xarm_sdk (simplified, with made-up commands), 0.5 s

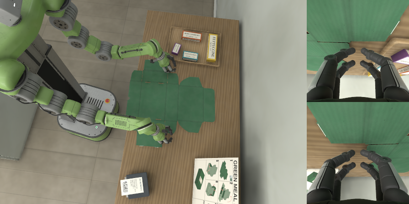R 739 -139 835, 51 11 -85, -22 98 0, 12, tips 18 -14 147, 18 14 147, -18 14 147, -18 -14 147. L 642 303 834, 51 11 -85, -22 98 0, 12, tips 18 14 147, 18 -14 147, -18 -14 146, -18 14 146. Base. Camera 712 -398 2089, -9 33 -94, 96 29 1
right.set_servo_cartesian([739.4, -139.1, 834.7, 179.9, 31.7, -167.6])
right.set_gripper_position(79)
right.move_thumb(18.4, -13.9, 146.7)
right.move_index(18.4, 13.9, 146.8)
right.move_middle(-18.4, 13.9, 146.9)
right.move_ring(-18.4, -13.9, 146.9)
left.set_servo_cartesian([641.6, 303.0, 834.0, -179.9, 31.7, -167.4])
left.set_gripper_position(83)
left.move_thumb(18.4, 14.3, 146.8)
left.move_index(18.4, -13.9, 146.6)
left.move_middle(-18.4, -13.8, 146.2)
left.move_ring(-18.4, 13.8, 146.2)
base.move(0.0, 0.0, 0.0)

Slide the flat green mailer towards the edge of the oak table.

right.set_servo_cartesian([699.4, -168.3, 820.1, 180.0, 32.1, -168.6])
right.set_gripper_position(82)
right.move_thumb(18.4, -14.0, 146.8)
right.move_index(18.4, 14.1, 146.9)
right.move_middle(-18.4, 13.6, 147.1)
right.move_ring(-18.4, -13.6, 147.1)
left.set_servo_cartesian([608.8, 274.5, 819.6, -180.5, 32.0, -168.9])
left.move_index(18.4, -14.1, 146.2)
left.move_middle(-18.4, -14.1, 146.3)
left.move_ring(-18.4, 14.1, 146.3)
base.move(0.0, -0.1, 0.0)
